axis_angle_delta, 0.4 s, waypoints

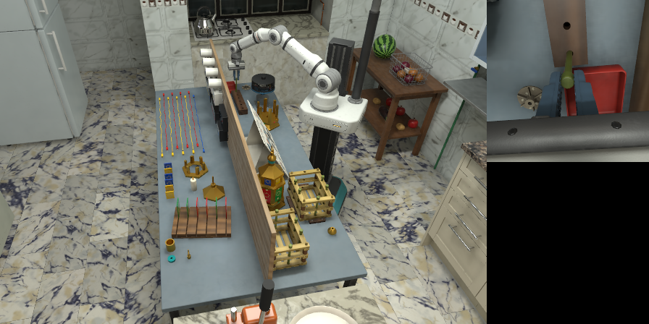R -124 -675 145, 1 0 -100, 61 -80 0, 13. Base. Camera 1992 410 1369, -69 -34 -64, -44 90 0

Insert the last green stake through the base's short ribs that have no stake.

position: 0.9 0.9 7.0; rotation: -0.05 0.04 1.00 1.5; gripper: 0.8
base: 0.0 0.0 0.0
